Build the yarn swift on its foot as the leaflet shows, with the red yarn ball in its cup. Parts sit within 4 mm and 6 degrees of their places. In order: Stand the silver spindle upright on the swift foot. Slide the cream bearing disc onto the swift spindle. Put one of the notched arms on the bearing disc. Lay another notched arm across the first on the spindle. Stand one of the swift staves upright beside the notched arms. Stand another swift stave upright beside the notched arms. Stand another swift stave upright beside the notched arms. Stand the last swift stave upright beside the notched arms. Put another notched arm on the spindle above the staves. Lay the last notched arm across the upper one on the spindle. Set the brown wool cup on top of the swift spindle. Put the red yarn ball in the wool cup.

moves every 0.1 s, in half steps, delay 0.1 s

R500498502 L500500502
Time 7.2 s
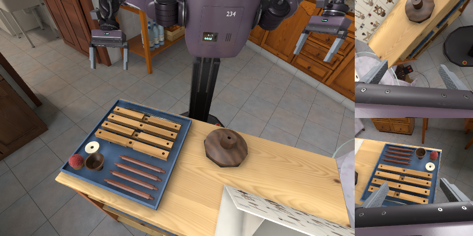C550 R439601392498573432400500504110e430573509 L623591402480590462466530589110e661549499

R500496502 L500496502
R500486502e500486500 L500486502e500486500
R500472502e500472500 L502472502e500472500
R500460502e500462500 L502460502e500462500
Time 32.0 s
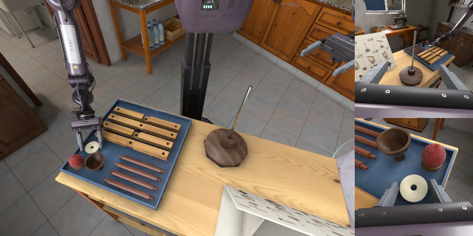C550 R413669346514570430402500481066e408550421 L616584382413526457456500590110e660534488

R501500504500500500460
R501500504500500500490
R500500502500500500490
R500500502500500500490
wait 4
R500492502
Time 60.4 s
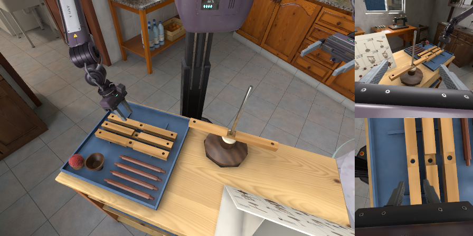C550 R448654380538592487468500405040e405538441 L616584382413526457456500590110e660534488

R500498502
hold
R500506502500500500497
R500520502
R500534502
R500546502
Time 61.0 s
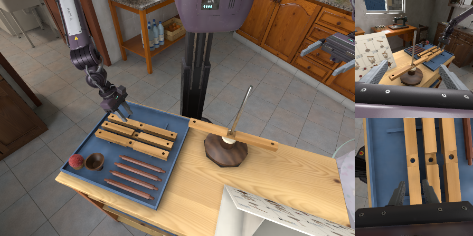C550 R448659380538592487468500405037e405539438 L616584382413526457456500590110e660534488

R498548500
R498540502
R500526502
R500514502
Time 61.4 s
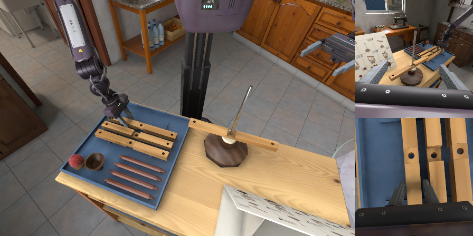C550 R448667380538592487468500405037e406542431 L616584382413526457456500590110e660534488

R498508502
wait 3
R500498502500500500463
hold
hold
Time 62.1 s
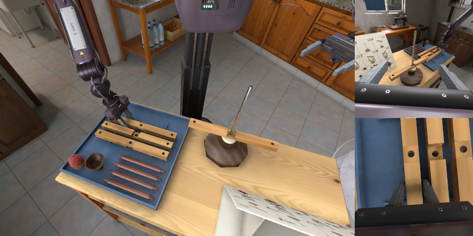C550 R448669380538592487468500405037e406543430 L616584382413526457456500590110e660534488

hold
hold
hold
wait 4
R500494502
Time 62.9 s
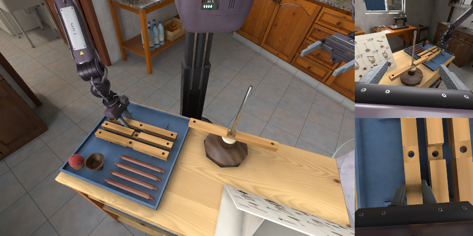C550 R448669380538592487468500405030e406543430 L616584382413526457456500590110e660534488

R500486502
R502474500
R502462500500502500500
R509450494500506500500
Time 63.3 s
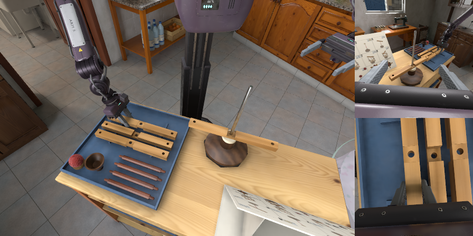C550 R448665380538592487467500405030e406541432 L616584382413526457456500590110e660534488

R517444484498510500500
R531440473500516498500
R546440464500522498500
R559438457500528498500
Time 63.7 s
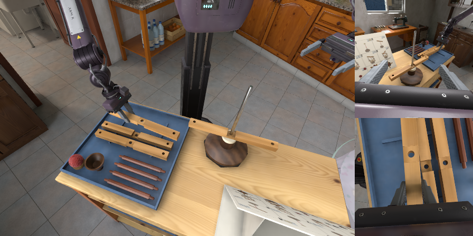C550 R453653376536592483458500409030e405539438 L616584382413526457456500590110e660534488

R566438454500532498500
R570438455500532500500
R574436460500534500500
R575436466498534498500
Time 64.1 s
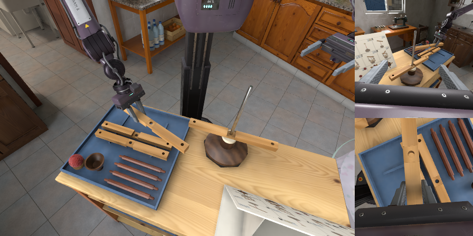C550 R468639365530592475437500423030e405539435 L616584382413526457456500590110e660534488

R578438472498534498500
R579438476500534498500
R580436480500534498500e525500405
R581436485500534500500
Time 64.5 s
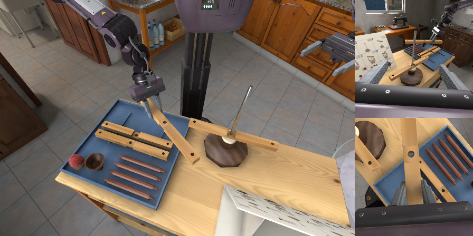C550 R486625359523592468418500442030e408542422 L616584382413526457456500590110e660534488

R582436491498534500500
R584440499500534498500
R584440503500534498500e599458376
R584440509500534500500e618422388
